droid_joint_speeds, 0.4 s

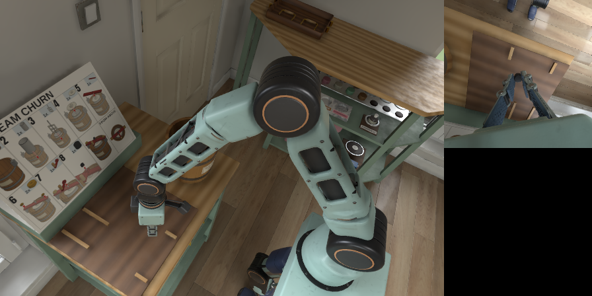R joints -6 37 10 114 -13 30 -10, 466 109 904, 1 0 -100, -57 82 -1, 18. Torso joints 427. Base. Camera 239 382 1749, 19 -59 -78, -86 -48 16

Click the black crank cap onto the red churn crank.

[0.18, -0.45, 0.05, -0.06, 0.22, 0.51, -0.01, 0.94, 0.000, 0.000, 0.000, 0.000]
